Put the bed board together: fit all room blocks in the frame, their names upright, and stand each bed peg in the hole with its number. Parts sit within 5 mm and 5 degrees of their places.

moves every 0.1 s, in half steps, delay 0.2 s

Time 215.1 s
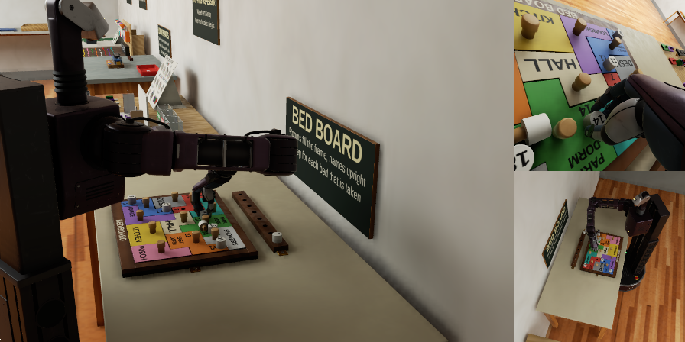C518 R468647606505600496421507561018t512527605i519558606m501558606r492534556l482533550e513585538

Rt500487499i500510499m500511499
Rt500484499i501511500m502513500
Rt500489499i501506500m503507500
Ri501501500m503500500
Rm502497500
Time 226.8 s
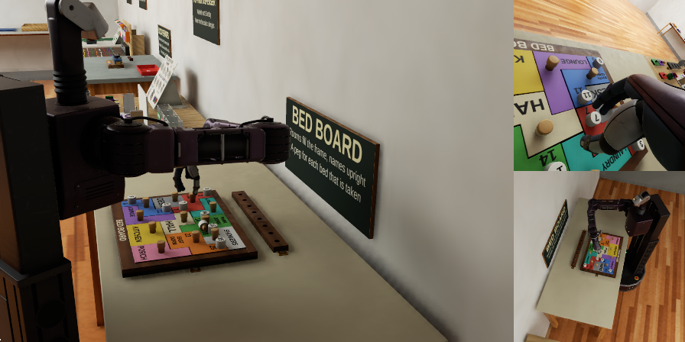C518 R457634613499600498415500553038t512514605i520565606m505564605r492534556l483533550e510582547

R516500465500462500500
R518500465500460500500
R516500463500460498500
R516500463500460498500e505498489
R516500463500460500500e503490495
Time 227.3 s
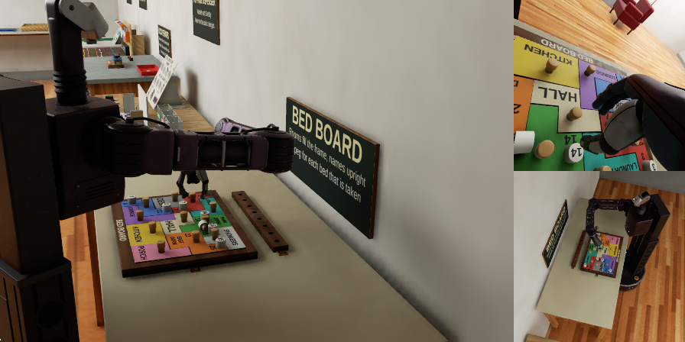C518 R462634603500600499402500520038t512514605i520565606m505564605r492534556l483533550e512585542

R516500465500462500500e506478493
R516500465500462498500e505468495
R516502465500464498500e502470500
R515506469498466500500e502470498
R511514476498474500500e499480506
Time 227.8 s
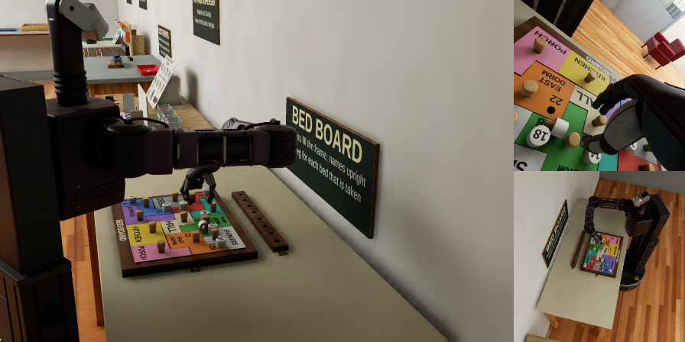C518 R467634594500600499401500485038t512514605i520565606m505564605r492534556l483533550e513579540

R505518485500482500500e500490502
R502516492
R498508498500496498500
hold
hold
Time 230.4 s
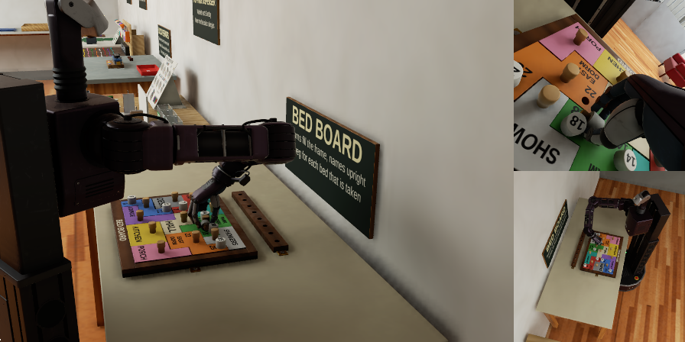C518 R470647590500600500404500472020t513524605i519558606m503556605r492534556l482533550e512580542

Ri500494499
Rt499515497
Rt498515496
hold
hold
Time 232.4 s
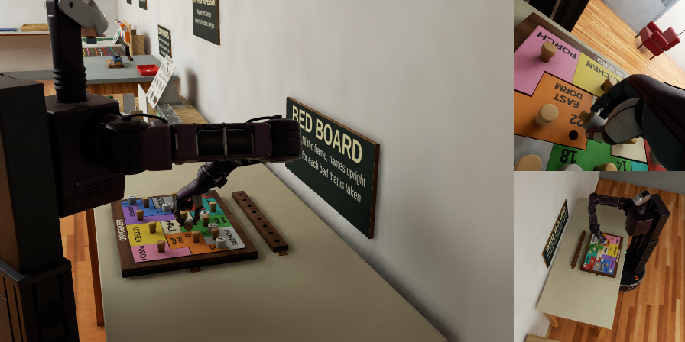C518 R459644585500600500400500505019t510526606i519557606m503557605r492534556l482533550e515576534

R487498493500520500500
R487500493500522500500
R487500493500520500500
R489500494500520500500
R489500494500520500500
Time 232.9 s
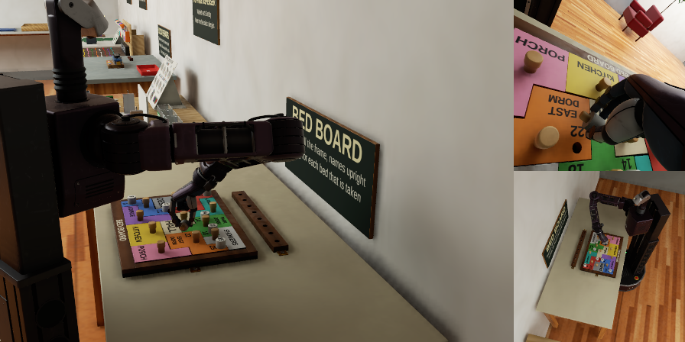C518 R456644583500600500403500524019t510526606i519557606m503557605r492534556l482533550e516575531

R487498493500520500500
R487498493500520500500
R487500493500520500500e500484498
R487502493500520500500
R487500495500520500500
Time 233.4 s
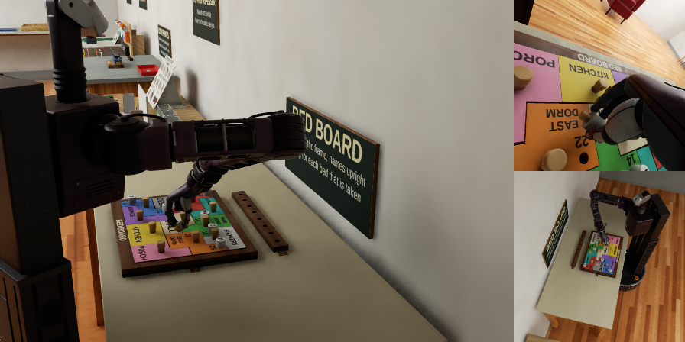C518 R454644581499600500409500542019t510526606i519557606m503557605r492534556l482533550e516572530

R489502495498518500500
R491506494498514500500
R495512497500510500500
R496516499
R496512499500502500500
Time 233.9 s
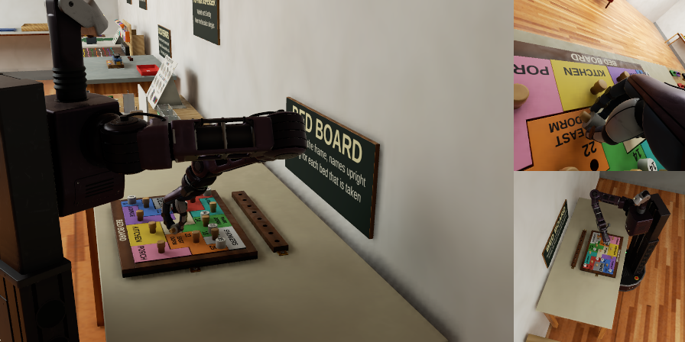C518 R452646579499600499416500555019t510526606i519557606m503557605r492534556l482533550e516573529

hold
hold
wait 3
R500502500
hold
hold
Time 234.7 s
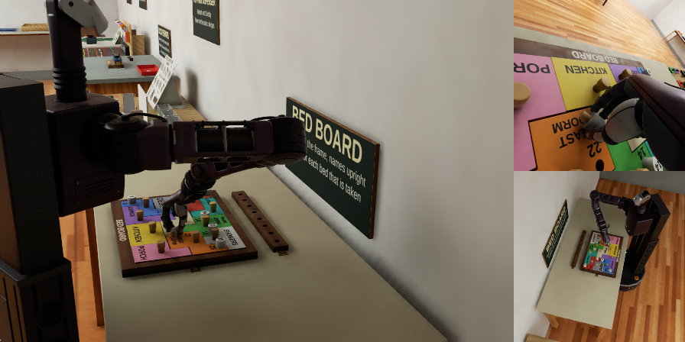C518 R451647579499600499417500555019t510526606i519557606m503557605r492534556l482533550e516575528

Rt501511497i500495499m500495498
Rt500504500i500498500m500498500
Rt500499500i500501500m500501500
Rt500497500i500503500m500503500
Rt500495499i499505500m500505500
Rt502485498i500511499m501513500
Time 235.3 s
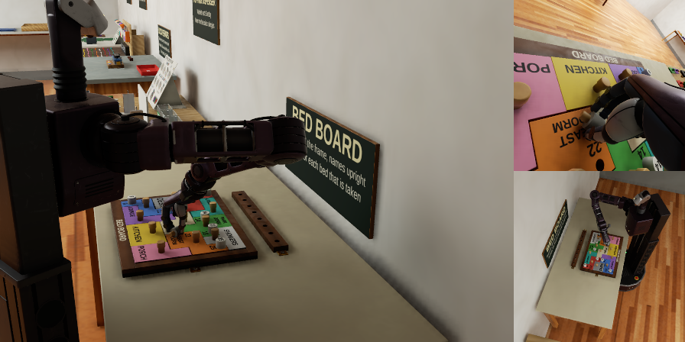C518 R452647579499600499417500555023t510524606i519559606m503559606r492534556l482533550e517575528

Rt502489499i500506499m502508500
Rt502494499i501501499m502501499
Rt501500500i501497500m501495500
R498500502495500503500t501502500m501496500
R500500502489500506500
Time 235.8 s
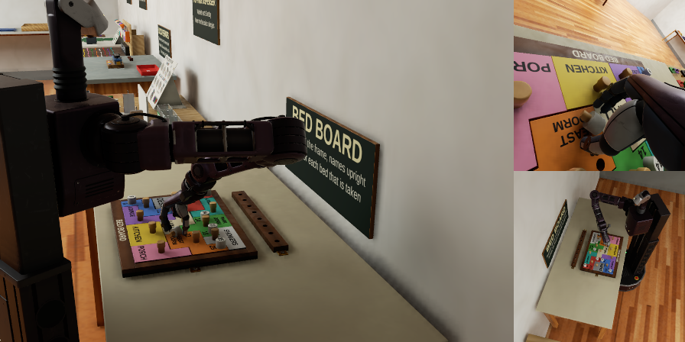C518 R452647579499600499417500555039t512513605i520565606m505565605r492534556l482533550e517575528

R501500504479498510500
R503500507475496513500e496506518
R502500509469498518500
R501500506467498519500
R501500506467496521500
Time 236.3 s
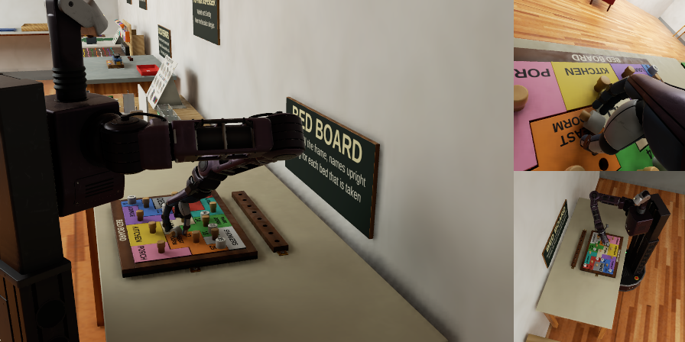C518 R452648580489597480416502554037t512514605i520564606m505564605r492534556l482533550e516576532

R501500506467496521500
R501500506467498521500
R501502504467498519500
R501504504469498518500
R501504504474498517500
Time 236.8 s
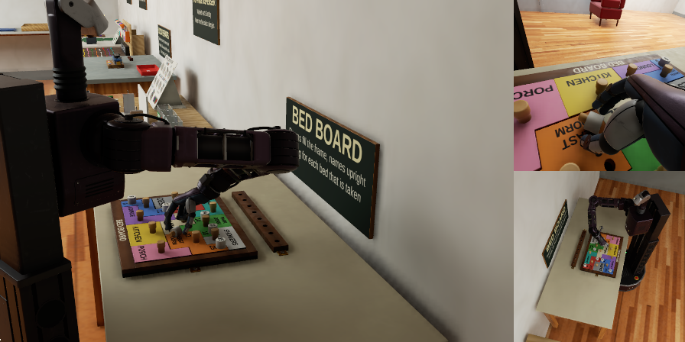C518 R453647580473583452414501551037t512514605i520564606m505564605r492534556l482533550e513585538

R501502504480498514500
R500500502486500509500
hold
R498500500498500500500
hold
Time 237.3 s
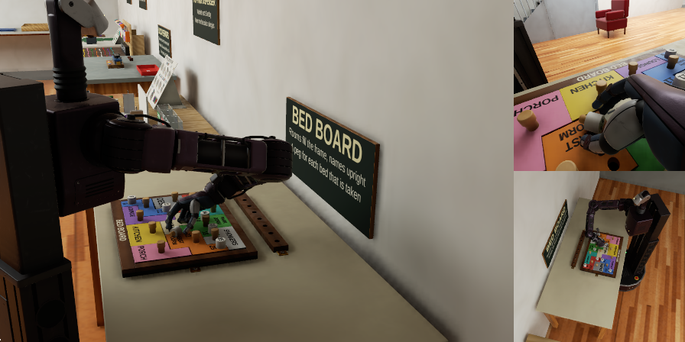C518 R453647581465571439413500550037t512514605i520564606m505564605r492534556l482533550e511590542

hold
R500498502500502500500t500502500i500498500m500499500
R500498502500506500500t501508499i500495499m500496499r500500499l500500499
R502500500500508500500t500502500i500498500m500498500
R502500500500508498500t501509498i500495499m500495499r500500498l500500499e506490491
Rt500502500i500498500m500499500r500500501
R498498502500502500500t500498500i500501500r500500501l501500501
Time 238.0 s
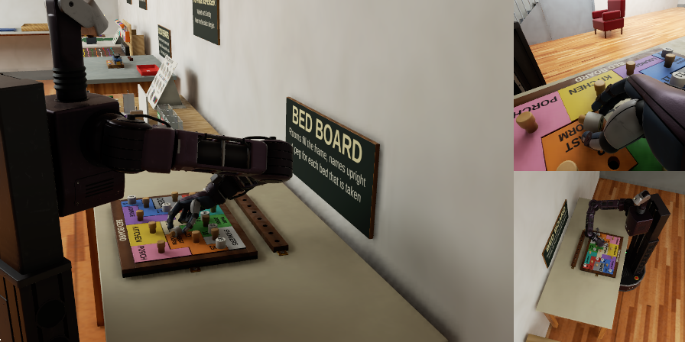C518 R453647581462571440415500553030t513519604i520561605m505562605r492534555l482533550e511589540

Ri500502501
R498500500i500501500
hold
Rt501508501i498497501m498496501
Rt500507500i499497500m498495500
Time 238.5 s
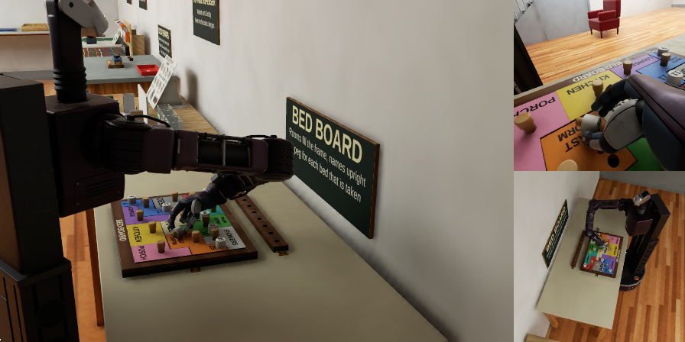C518 R454647581461571441416500555030t513518604i520560605m505560605r492534556l482533550e512589540

Rt500508500i499496500m498495500
Rt500510499i500494499m499494499
Rt500511499
Rt499512497i500495499m500493497
Rt499515496i499495499
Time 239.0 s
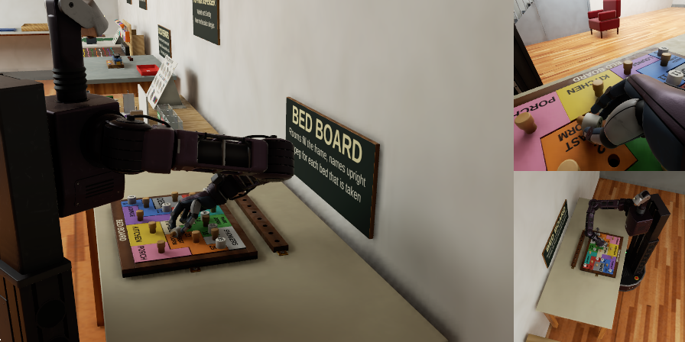C518 R454647581461571441416500555018t514526605i519555605m503557606r492534556l482533550e512589540

Rt498515496
Rt497515496
hold
hold
R496486501
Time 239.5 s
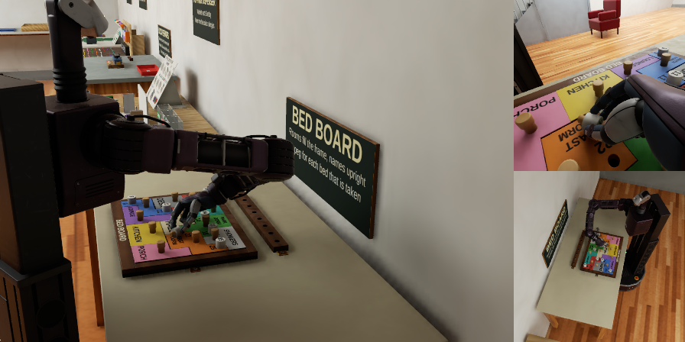C518 R454647581461571441416500555016t513527606i518555606m502557606r492534556l482533550e512589540

R498474502
R500472500507498497500
R500480498513496495500
R500486498520494492500
R500488498522492493500
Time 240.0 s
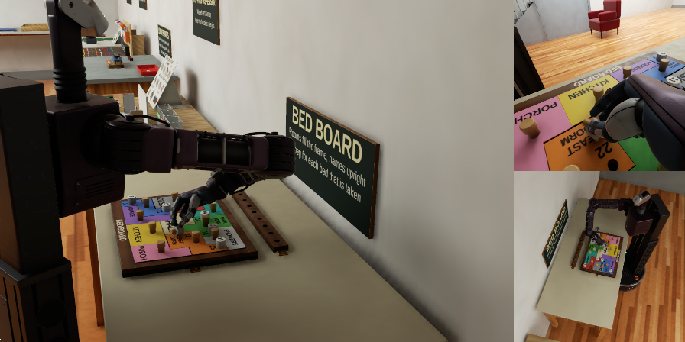C518 R454643581463573443416500554000t511539602i518550605m503551603r492534556l482533550e513586539

R502490498525492491500
R502492498525490489500
R502492498525490489500e507476485
R502492498525490489500
R502492498525490489500
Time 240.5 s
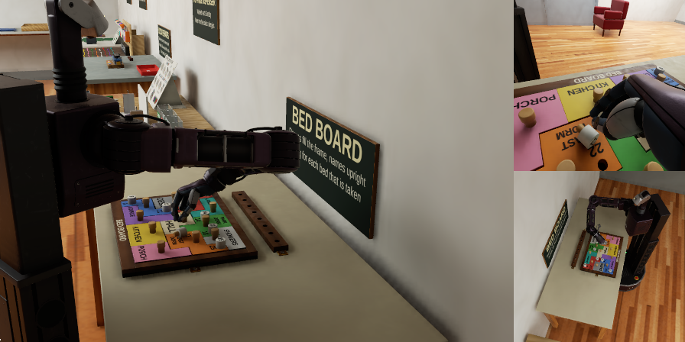C518 R455640581474587458412496547000t511541602i518550605m503550603r492534556l482533550e515581535

R500494498525490489500
R500494498525490489500
R502494498525490489500
R502496498525490491500
R503496497525490491500
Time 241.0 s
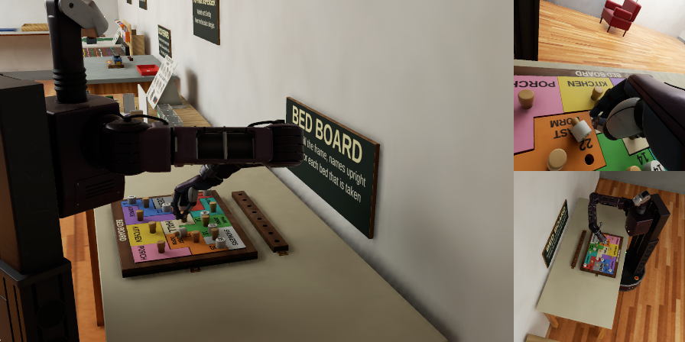C518 R457639581486596477407495537000t511541602i518550605m503550603r492534556l482533550e516578530

R503496497525490491500
R502498498525488491500
R502500498525488491500e502494482
R503500497525488491500
R503500497525488491500
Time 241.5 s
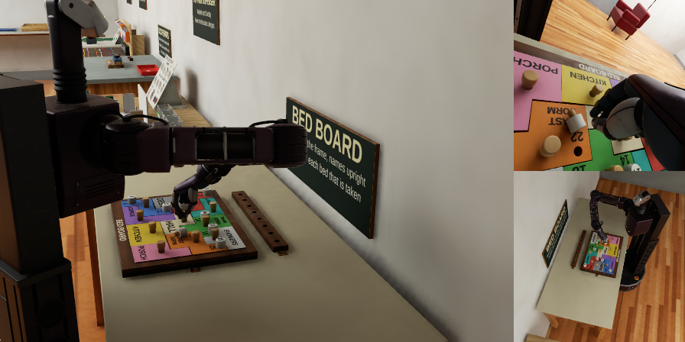C518 R458639581495600499404495527000t511541602i518550605m503550603r492534556l482533550e517576525

R505500497525488491500
R504500499526490493500
R505502497526488493500
R505504497526488493500
R505504497526488493500
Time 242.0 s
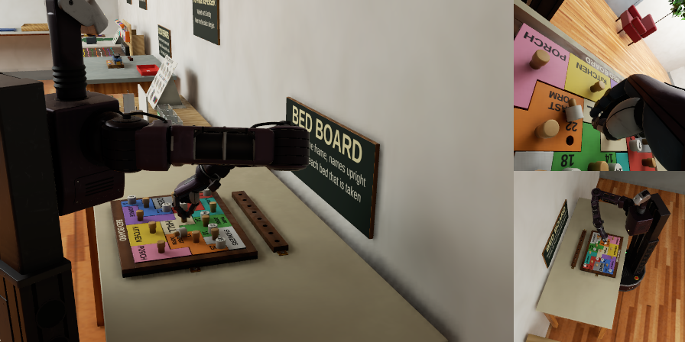C518 R460639581501598522401497516000t511541602i518550605m503550603r492534556l482533550e518577517

R503504497524488495500
R504504499524488495500
R504504499526488493500
R505506497526488492500
R505506497525490491500
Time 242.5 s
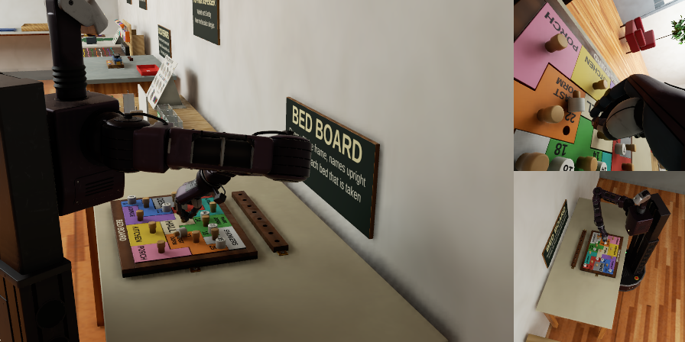C518 R462640581502590544400500504000t511541602i518550605m503550603r492534556l482533550e517580509

R504506499524490493500
R504506499524490493500
R502508498522490493500
R502508498518492492500
R500508498513496495500e499502487
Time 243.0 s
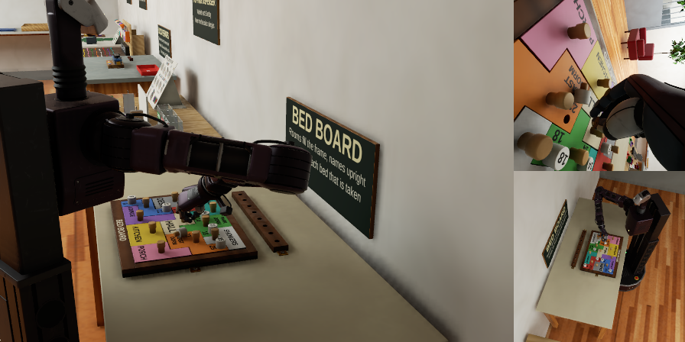C518 R463641581503577563400507495000t511541602i518550605m503550603r492534556l482533550e516583502

R500512500509498496500
R500516500505498497500
R500512502
hold
hold
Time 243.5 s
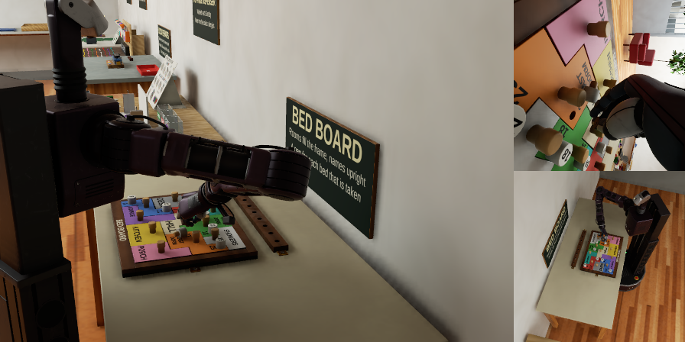C518 R464644581503571571401512492000t511541601i518550605m503550603r492534556l482533550e516584501

hold
R498484500
R498470500
R498466500
R498470502502500500500
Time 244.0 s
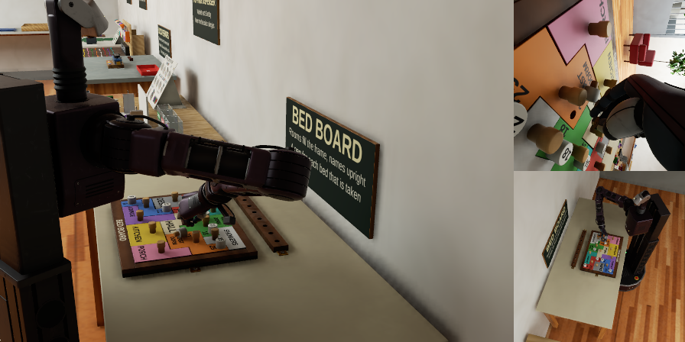C518 R464641581503571571401512492000t511541601i518550605m503550603r492534556l482533550e516583500

R498482502
R498492502500500500500
hold
R498500502
hold
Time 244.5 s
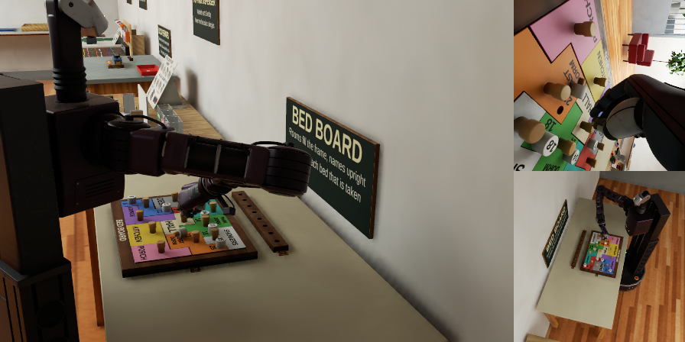C518 R464637581503570571401512492000t511541601i518550605m503550603r492534556l482533550e516581499

Rt500495502i500505502m500497498
Rt500480505i499518503m501489488
Rt501466505i497529502m502486474
Rt502460501i496529498m502491467
Rt502467497i496521496m501498475
Rt501480496m500500487
Rm500500495
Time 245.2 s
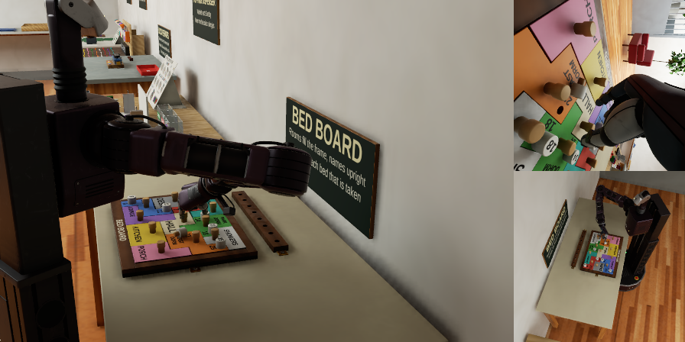C518 R464637581503570571401512492042t512504607i515581607m505536571r492534556l482533550e516581499

Rt500496499
hold
hold
R496500501493504505500t500513501i500492501
R493498503484508507500t500512501i500488501
R493498503477510509500t500514501i500488501
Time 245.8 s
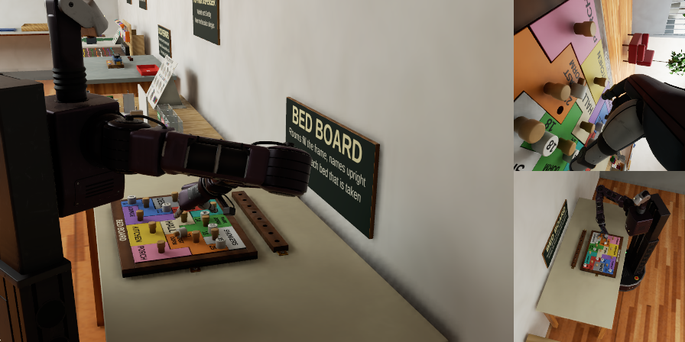C518 R464637581503572570401510493056t513492604i513586605m505536563r492534556l482533550e516581500

R493498503473512510500t500511500i500492499
R493498503473514512500t500512500i500492499
R491498504473514510500t500504500i500490500
R491500504472514508500t500503500i500495500e505484532
R491498502472514508500t500502500i500496500
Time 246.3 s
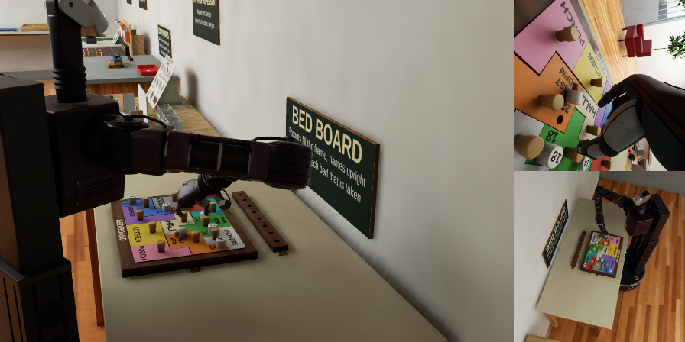C518 R463637581502585553400501502030t513511605i513570605m505536563r492534556l482533550e517580506

R493498503474516508500
R493500503473516510500t500501500i500497500m500500499
R493500505473516510500t500506499i500492499m500500498r500500498l500500498
R491500504474516508500t500502500i500497500m500500499r500500499l500500499
R491500502472518508500i500502500m500500501r500500501
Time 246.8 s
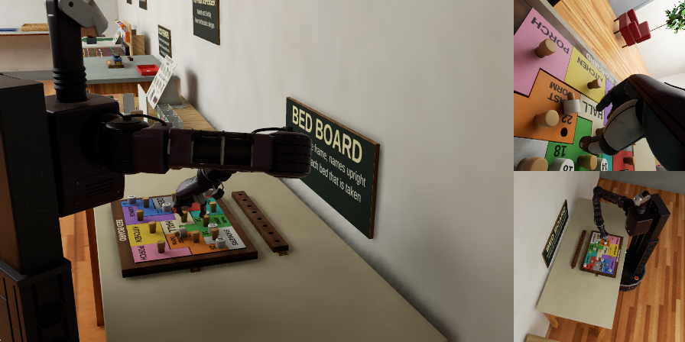C518 R461637581500595530401495516025t512513605i513564605m505536562r492534556l482533550e518577514

R493500503474518508500t500498500m500500501r500500501l500500501
R495500503474518508500t500499500
R493500503473518510500
R493502503475518511500
R493502503475518511500e498494520
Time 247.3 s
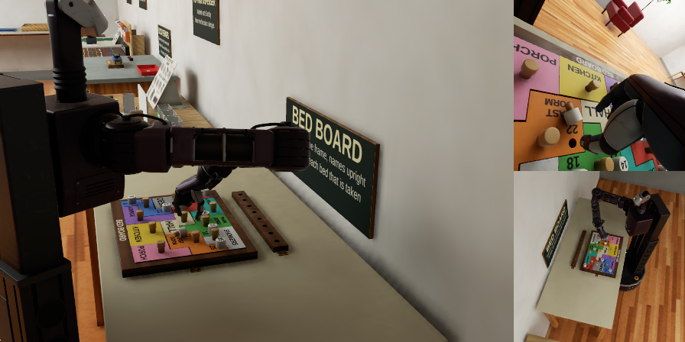C518 R460638581495600505406493534023t512514604i513564605m505536562r492534556l482533550e518576520

R493502503473518510500
R493502503473518510500
R494504501475518511500
R496504501477518513500
R496504501477518513500
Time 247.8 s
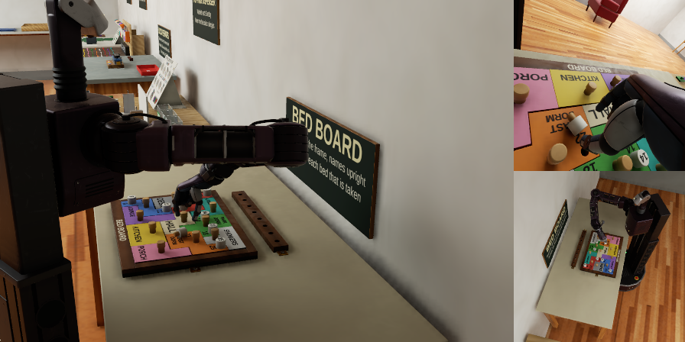C518 R458638581484597483414494550024t512514604i513564605m505536562r492534556l482533550e517576524

R494504501475516513500
R494504501475516513500
R496504501475518511500
R496504501475518511500
R496506501475516511500
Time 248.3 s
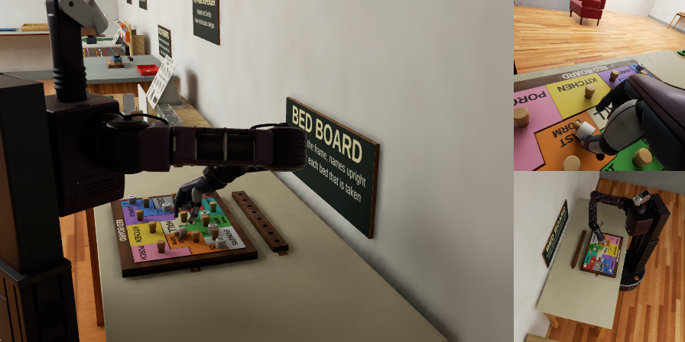C518 R457639580469589466424498564024t512514604i513564605m505536562r492534556l482533550e517579526

R494508501475514509500
R494508501475514509500e497504514
R496510499480512508500
R498512500485508505500
R496518499489504502500
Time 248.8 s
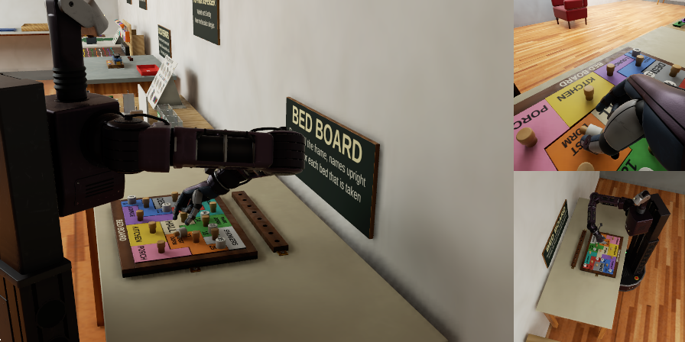C518 R455641580455576452433507574024t512514604i513564605m505536562r492534556l482533550e516581529

R496522501
R498516502
hold
hold
hold
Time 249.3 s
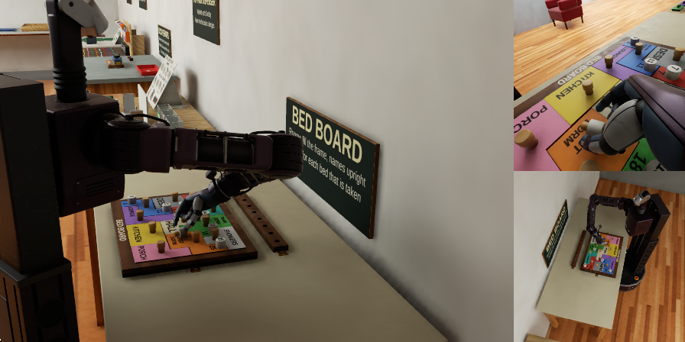C518 R455645580453572449435511575024t512514604i513564605m505536562r492534556l482533550e515584530

hold
R500502500500502500500t500501500
R502504498500504500500t500506499i500495499m500500499r500500499l500500499
R504504499500504500500t500503500i499497500m500501500r500501500l501500500
R502504498502504500500t500504500i500496500l500500499
R500506500t500499500i500501500m500500501r500500501l500500501
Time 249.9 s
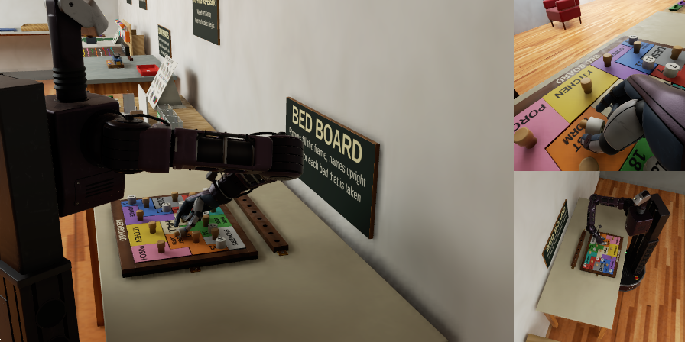C518 R456645580452572450437510577019t512518604i513561605m505536562r492534555l482533550e516584529

R498508500t500499500i500500501
R498508500i500501500
R498508500
hold
hold
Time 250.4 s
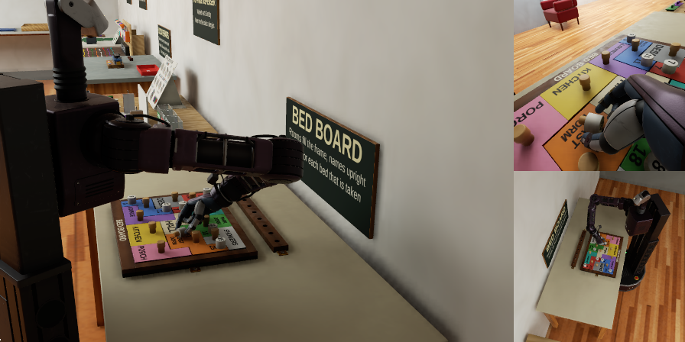C518 R456647579451572451437510577019t512517604i513562605m505536563r492534556l482533550e515586529

hold
Rt500504501i501498501
hold
Rt500505500i501498500
Rt500506500i501496500
Rt501507500
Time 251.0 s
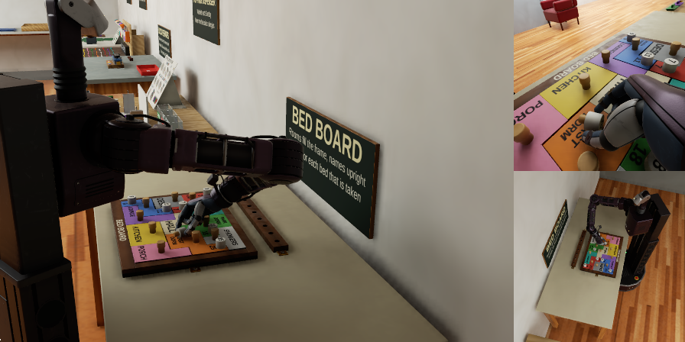C518 R456648579451572451437510577015t512521605i514560606m505536563r492534556l482533550e515586529

Rt501506500i501497500
Rt501508498i502496499
Rt500508498
Rt499508498
Rt499508498i500495499
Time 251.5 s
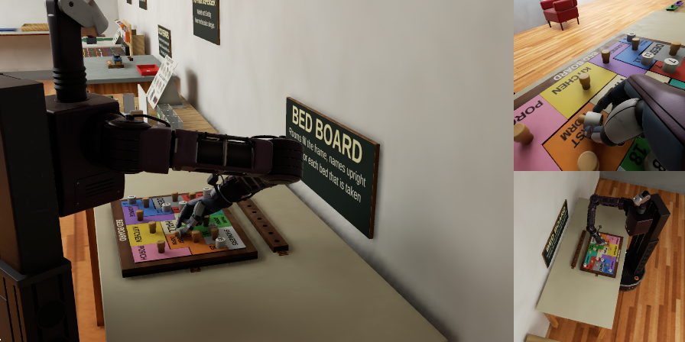C518 R456648579451572451437510577008t513527605i516559606m505536563r492534556l482533550e515586529

hold
Rt500508498
Rt500506499i499496500
Rt500502500i500499500
Rt500498500i500501500
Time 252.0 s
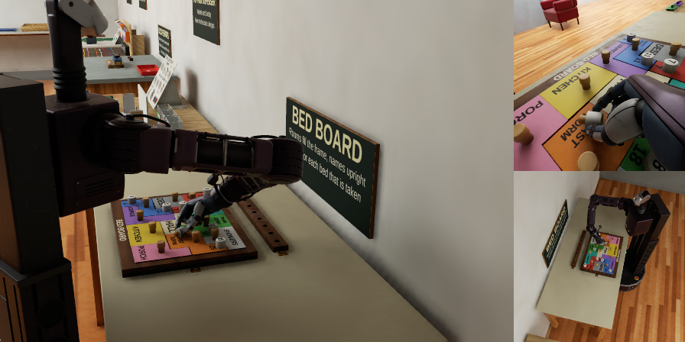C518 R456647579451572451437510577007t511529605i516560606m505536563r492534556l482533550e515586529

Rt500496500i501502500
Rt500494500i501504500
Rt501488499i499507499
Ri497503499
Rt501494500i497499500
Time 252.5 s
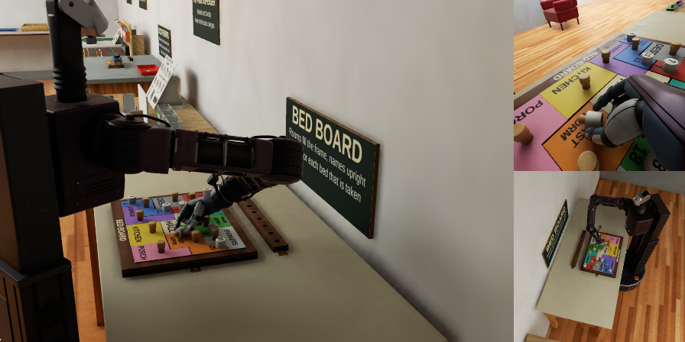C518 R456648579451572451437510577016t512522605i517564606m505536563r492534556l482533550e515586529

R498500502i497497500
R498504502
R495506503
R493508505
R495508505
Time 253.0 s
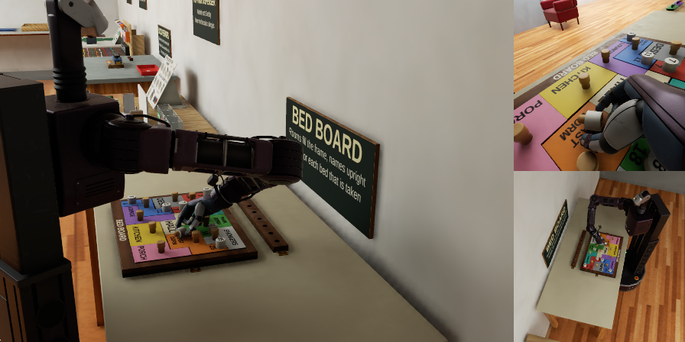C518 R456648580451572451437510577022t513516605i513563606m505536563r492534556l482533550e515587529

hold
R500504502498500500500l500500499
hold
hold
Rt500506500i502498500
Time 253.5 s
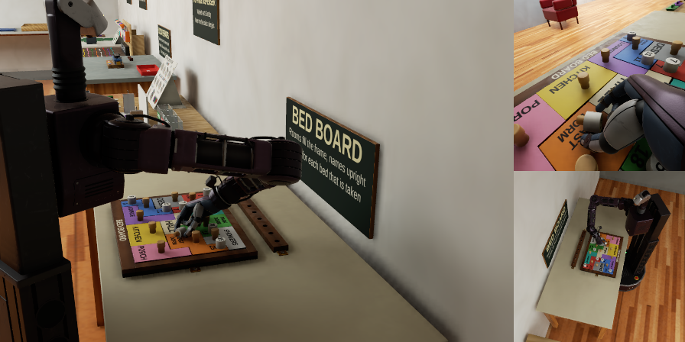C518 R456649580452573452438510578022t513516605i513563606m505536563r492534556l482533550e515587530

Rt500507500i502496500
Rt500507500
Rt501507500i502497500
Rt501507500i502497500
Rt501507499i502497500
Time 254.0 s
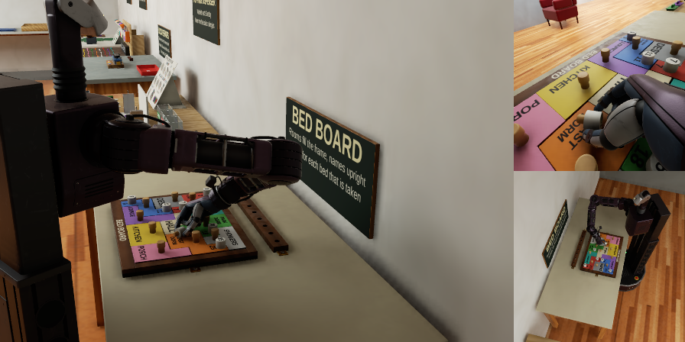C518 R456649580452573452438510578012t513523605i515560606m505536563r492534556l482533550e515587530

Rt500509498
Rt500509498i501496499
Rt499509498
Rt499509498i500494499
Rt500509498
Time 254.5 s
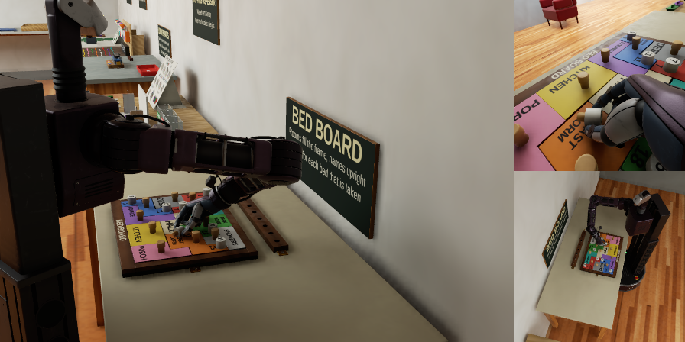C518 R456649580452573452438510577008t512528605i518561606m505536563r492534556l482533550e515587530

hold
hold
R500494500
R500488500
R498482502
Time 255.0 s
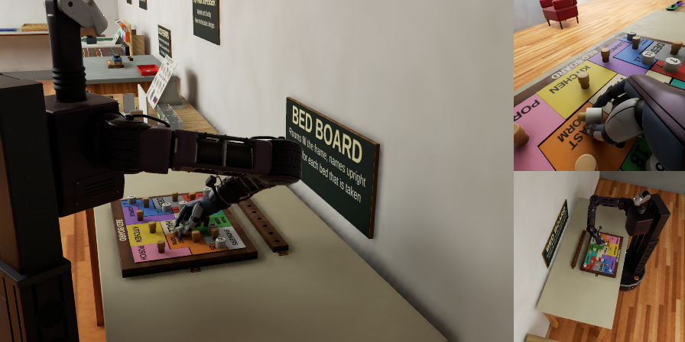C518 R456649580452573452438510577007t511530605i518562606m505536563r492534556l482533550e515587529

R496482501
R496488499
R498494500
hold
hold
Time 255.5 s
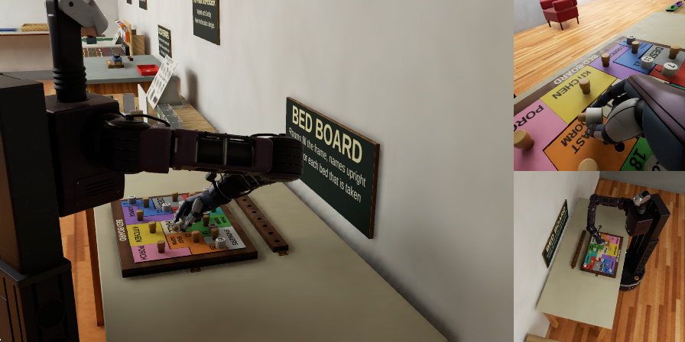C518 R456645580451572451437510577007t511530605i518562606m505536563r492534556l482533550e515585529

R498494500504500499500
R500488500509498498500
R502488500513498495500
R502492500518496494500
R500492498523496491500
